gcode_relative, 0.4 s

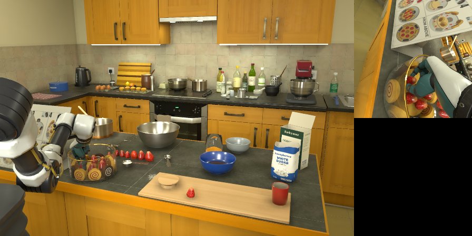R 626 -105 51, 11 -13 -98, 73 68 0, 11, tips 15 28 124, 16 63 125, 6 45 63, -10 42 56, -22 42 51. Base. Camera -546 -539 557, 97 3 -25, 3 -100 -1

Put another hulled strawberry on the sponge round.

G91 G1 X0.2 Y-0.1 Z-2.5 A0.0 B0.0 C0.0 S0.0
M100 (thumb) -1.1 -4.6 0.7
M100 (index) -1.0 4.3 1.0
